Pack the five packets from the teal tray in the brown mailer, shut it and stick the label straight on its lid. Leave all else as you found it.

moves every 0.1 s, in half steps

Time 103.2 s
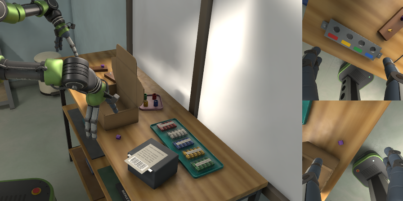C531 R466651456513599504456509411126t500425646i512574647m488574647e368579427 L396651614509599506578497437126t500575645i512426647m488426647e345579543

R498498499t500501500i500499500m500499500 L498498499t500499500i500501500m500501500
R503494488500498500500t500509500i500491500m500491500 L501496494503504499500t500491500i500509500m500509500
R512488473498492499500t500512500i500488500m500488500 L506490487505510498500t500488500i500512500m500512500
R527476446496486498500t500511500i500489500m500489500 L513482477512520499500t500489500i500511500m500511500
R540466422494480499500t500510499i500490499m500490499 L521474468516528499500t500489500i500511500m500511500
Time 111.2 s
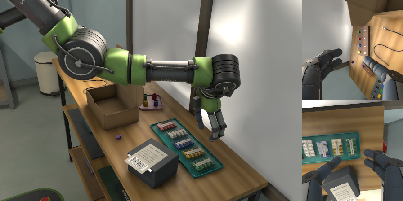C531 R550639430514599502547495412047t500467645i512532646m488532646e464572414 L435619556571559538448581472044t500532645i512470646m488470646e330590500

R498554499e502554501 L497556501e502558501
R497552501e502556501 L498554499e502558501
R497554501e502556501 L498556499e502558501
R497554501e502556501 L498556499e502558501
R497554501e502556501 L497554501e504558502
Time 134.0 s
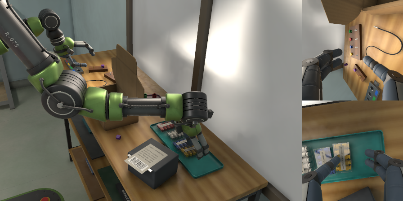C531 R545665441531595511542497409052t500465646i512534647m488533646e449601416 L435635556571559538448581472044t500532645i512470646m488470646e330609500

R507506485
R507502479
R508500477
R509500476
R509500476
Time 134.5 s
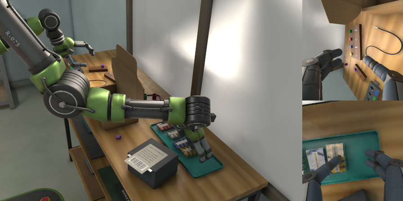C531 R547666438531595511542497409052t500465646i512534647m488533646e451600415 L435635556571559538448581472044t500532645i512470646m488470646e330609500

R506496483
R502492492
R494492508
R487494523
R482498534
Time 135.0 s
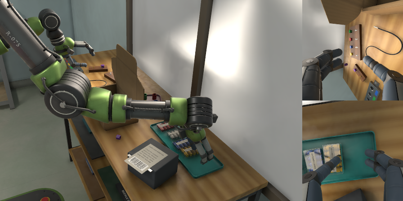C531 R547665437531595511542497409052t500465646i512534647m488533646e451600415 L435635556571559538448581472044t500532645i512470646m488470646e330609500

R482500536
R486506526
R491512516
R495518506
R497522501
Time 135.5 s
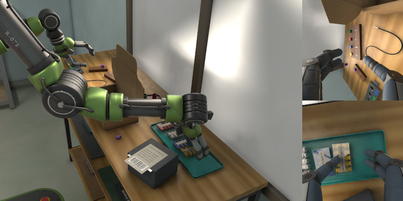C531 R545666442531594511542497409050t500466645i512534647m488533646e449601416 L435635556571559538448581472044t500532645i512470646m488470646e330609500

hold
hold
Rt500497501
hold
Rt500496502
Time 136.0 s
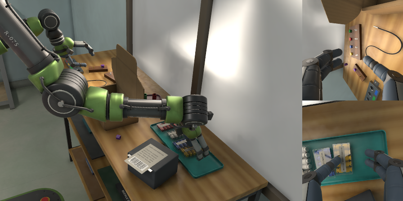C531 R545666442531594512542498409050t500467644i512534647m488533646e450600416 L434635556571559538448581472044t500532645i512470646m488470646e330609500

hold
Rt500496502
R496508498
R496498498t500495502
R494482499
R492470498
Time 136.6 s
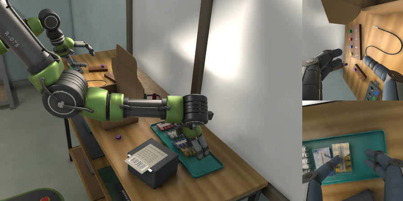C531 R545666441530595512542498409052t500464646i512534647m488533646e450601416 L435635556571559538448581472044t500532645i512470646m488470646e330609500

R490460498
R488460497t500502499
R488472497
hold
hold
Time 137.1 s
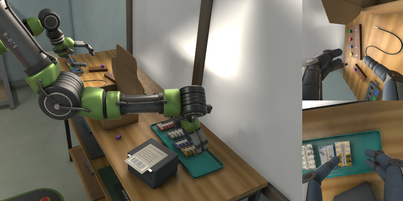C531 R543660441531595511542497409052t500464646i512534647m488533646e447602416 L434635556571559538448581472044t500532645i512470646m488470646e330609500

Rt500501500
hold
hold
R505516502500498500500
R509534504
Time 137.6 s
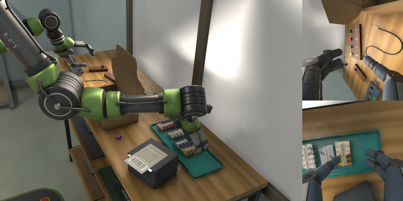C531 R543660441531595511542497409051t500465646i512534647m488533646e447602416 L435635556571559538448581472044t500532645i512470646m488470646e330609500

R511538505
R506530501
R505516494
R507508485
R507502479
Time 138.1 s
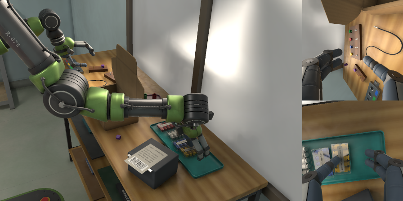C531 R545666441531595511543497410052t500465646i512534647m488533646e450600416 L435635556571559538448581472044t500532645i512470646m488470646e330609500

R509502476
R510502474
R511500476
R508496482
R502492492t500501499
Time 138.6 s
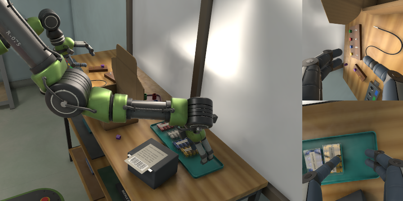C531 R548666436530595511543497410052t500464646i512534647m488533646e453599414 L435635556571559538448581472044t500532645i512470646m488470646e330609500

R494492508
R487494523
R482498534
R482500536t500500501
R486506526
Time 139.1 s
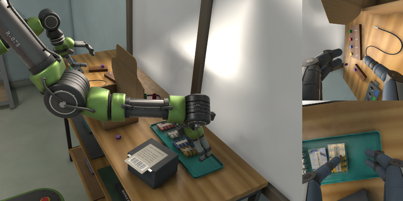C531 R546665440530595511543497410051t500465645i512534647m488533646e451600416 L435635556571559538448581472044t500532645i512470646m488470646e330609500

R491512516
R495518506
R495522502t500499500
R496522500
R496522498t500497500
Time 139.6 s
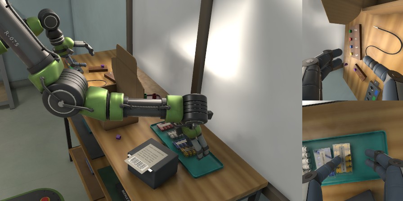C531 R545666442531594512543498410049t500468645i512534647m488533646e450600416 L434635556571559538448581472044t500532645i512470646m488470646e330609500

Rt500496501
hold
Rt500495502
Rt500494502
R496518498
R496508498t500493503
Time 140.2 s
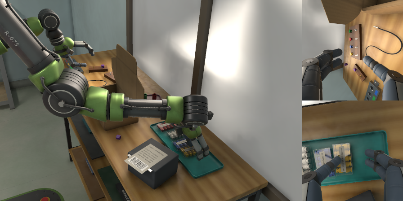C531 R545666442531594513543498410049t500467644i512534647m488533646e451600416 L434635556571559538448581472044t500532645i512470646m488470646e330609500

R496496498
R494482499
R489470499496500498500t500494501
R488462497
R486462496t500502499
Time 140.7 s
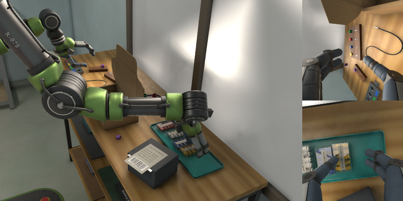C531 R544663442531595511543497410056t500460647i512534647m488533646e448602416 L435635556571559538448581472044t500532645i512470646m488470646e330609500

R491472496t500504499
Rt500504499
hold
hold
hold
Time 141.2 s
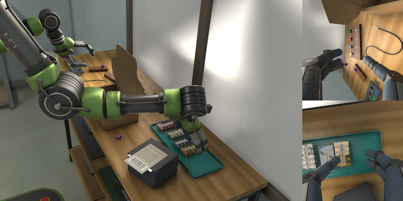C531 R543660441531594511543496410052t500464646i512534647m488533646e447602416 L435635556571559538448581472044t500532645i512470646m488470646e330609500

hold
R502516505500498500500
R506534507
R506540507500496500500
R505532504
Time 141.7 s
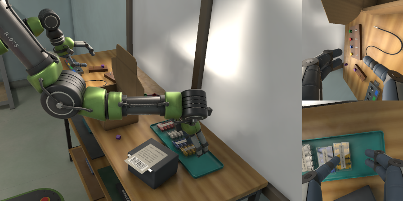C531 R544664442531595511543497410052t500464646i512534647m488533646e449601416 L435635556571559538448581472044t500532645i512470646m488470646e330609500

R503518497
R505508489
R506504483
R507504479t500501500
R508504477
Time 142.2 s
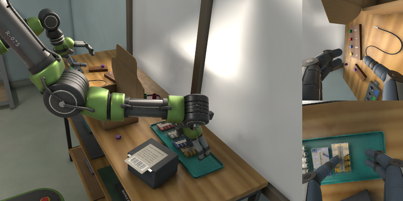C531 R546666441531594512544497410053t500464646i512534647m488533646e451600416 L434635556571559538448581472044t500532645i512470646m488470646e330609500

R508502477t500502500
R508502477
R507502479t500503500
R505502485
hold
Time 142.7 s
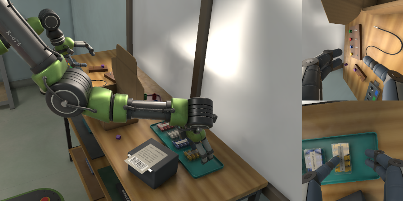C531 R548666437531594512544497410052t500464645i512534647m488533646e453599414 L435635556571559538448581472044t500532645i512470646m488470646e330609500

hold
hold
Rt500502500
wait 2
R497492497
R496484500
R488482521
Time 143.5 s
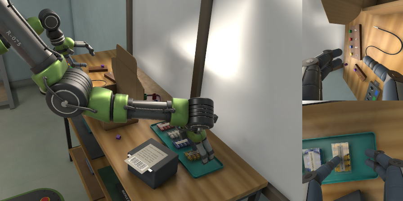C531 R548665436531594512544497410050t500466646i512534647m488533646e453599414 L435635556571559538448581472044t500532645i512470646m488470646e330609500

R479490541t500499500
R480504539
R487516525
R493524510
R497528503
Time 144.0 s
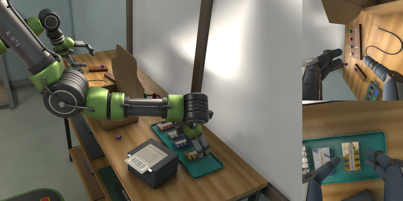C531 R545666442531595511544496410051t500465645i512534647m488533646e450600416 L435635556571559538448581472044t500532645i512470646m488470646e330609500

R500520500
hold
hold
R497500501
hold
hold
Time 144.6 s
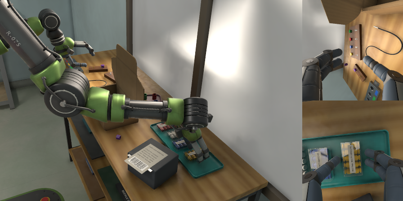C531 R545669442531594512544497410051t500465645i512534647m488533646e451600416 L435635556571559538448581472044t500532645i512470646m488470646e330609500

Rt500505500i500495500m500495500
hold
Rt500505500i500495500m500495500
Rt500502500i500499500m500499500
Rt500504499i500497499m500497499
Rt500503500i500497500m500497500
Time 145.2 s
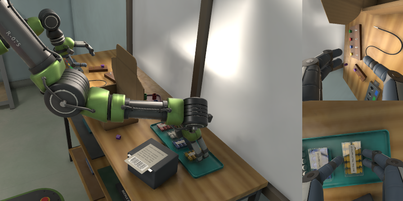C531 R545669442531594512544497410040t500471645i512528646m488528646e451600416 L435635556571559538448581472044t500532645i512470646m488470646e330609500

Ri500498500m500498500
Rt500505499i500496500m500496500
R496488500t500506498i500496499m500495499
R495470502t500507498i500495499m500494499
R480452511i500495499
R456440524
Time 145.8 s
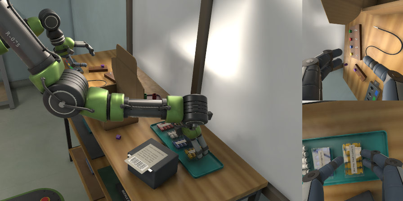C531 R544666442531594512544497410036t500473645i512525646m488528647e449601416 L435635556571559538448581472044t500532645i512470646m488470646e330609500

R427440539m500493498
R402446552500498500500t500506499m500492498
R385454560
R375460562
R372464558
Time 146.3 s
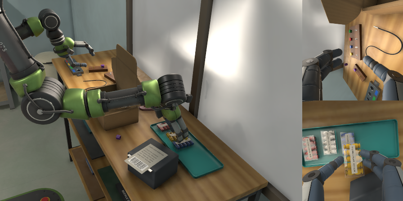C531 R526655452531594511545496411035t500474645i512524646m488528647e432608418 L435635556571559538448581472044t500532645i512470646m488470646e330609500

R369466555t500505499i500500501m500493499
R368468552500498500500m500494499
R368468549i500501500
R370472553t500503500m500494499
R373474561t500502500i500502500m500495499
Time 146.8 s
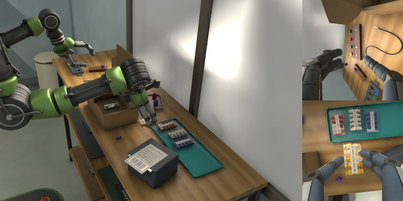C531 R501649463531594511545496411035t500474645i512524646m488529647e410612416 L435635556571559538448581472044t500532645i512470646m488470646e330609500

R379478572t500501500
R388482585503498499500i500502501m500496499
R402486600i500501500
R414490610i500499500m500495499
R426494618502498501500t500503499
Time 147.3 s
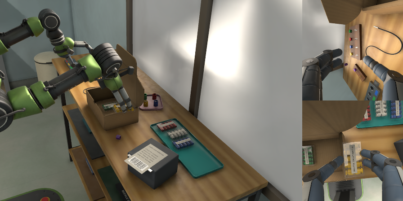C531 R479646480532594512546496411037t500473645i512525646m488528647e400612412 L435635556571559538448581472044t500532645i512470646m488470646e330609500

R435500618t500504499i500498499m500494498
R448510604501498503500
R464520578
R476524548t500505499i500499500m500493499
R487516525t500506499i500498500m500492499
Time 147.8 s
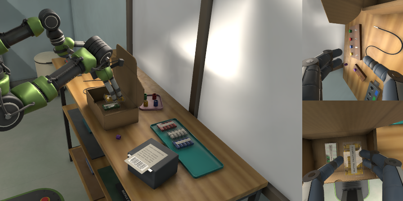C531 R470648499531594512547496412036t500473645i512524646m488528646e404612415 L435635556571559538448581472044t500532645i512470646m488470646e330609500

hold
Ri500499500m500492498
Rt500504499m500494498
Rt500503499i500501500m500495498
Rt500502499m500496499
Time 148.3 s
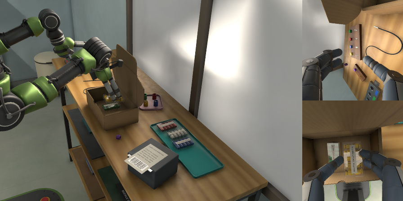C531 R469649501530594512547496412035t500473645i512523646m488528646e404612415 L435635556571559538448581472044t500532645i512470646m488470646e330609500

Rt500502500i500502501
Rt500504499i500499500m500493499
R499498497t500506499i500498500m500492499
Ri500497499
R499500497
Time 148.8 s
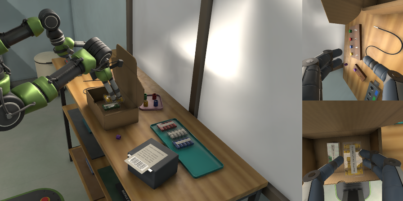C531 R469649501530594512547496412035t500473645i512523646m488528647e404612415 L435635556571559538448581472044t500532645i512470646m488470646e330609500

R499500497t500504499i500499500m500494499
Rt500503500i500501500m500495499
Rt500502500m500496499
hold
R498500499t500501499i500501500m500497499
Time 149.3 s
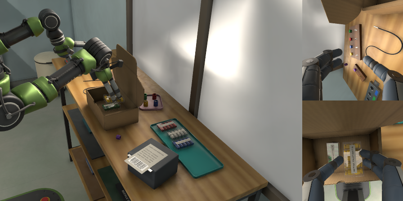C531 R469650500530594512547496412036t500473646i512524646m488528647e404612415 L435635556571559538448581472044t500532645i512470646m488470646e330609500

R502514501i500501500
R505532502t500501500
R509552504t500504499i500499500m500495499
R513564506t500507499i500497500m500493499
R513570506
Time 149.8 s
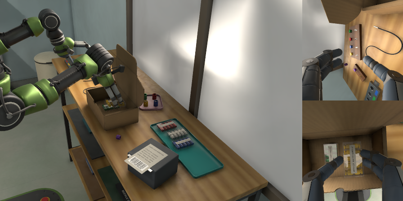C531 R471656501530594512547496412036t500473645i512524646m488528647e405612415 L435635556571559538448581472044t500532645i512470646m488470646e330609500

R511568505
R507556503t500504499m500494499
R505542502t500503500i500499500m500495499
R502526501t500502500i500501500
Rm500496499
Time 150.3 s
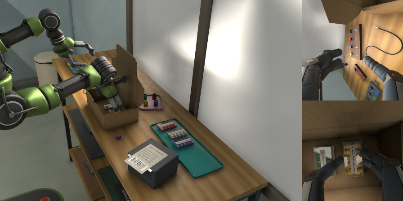C531 R473667502530594512547496412036t500473646i512523646m488528647e406612416 L435635556571559538448581472044t500532645i512470646m488470646e330609500

Rt500502499
Rt500501499i500502500m500497499
hold
Rt500501500
Rt500502500i500500501m500496499
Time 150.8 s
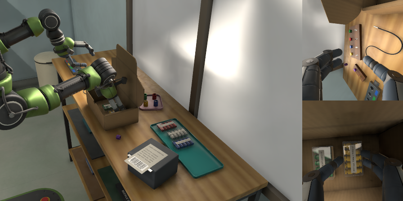C531 R473668502531594512547496412037t500472645i512524646m488528647e406612416 L435635556571559538448581472044t500532645i512470646m488470646e330609500

Rt500501500i500499500m500499500
Rt500499500i500501500m500501500
Rt500498500i500502500m500503500
Rt500496500i500504500m500504500
Rt500495500i500505500m500505500
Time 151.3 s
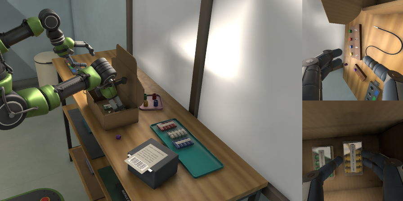C531 R473668502530594512547496412041t500470646i512526646m488530647e406612416 L435635556571559538448581472044t500532645i512470646m488470646e330609500

Rt500495500i500507500
hold
Ri500504501
Rt500499500
R498494499
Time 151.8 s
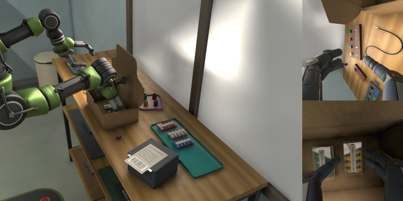C531 R473668502530594512547496412051t500466646i512533647m488534647e406612416 L435635556571559538448581472044t500532645i512470646m488470646e330609500

R495478498i500501500
R492456494
R487430485501500498500
R488410473
R502412444500500496500
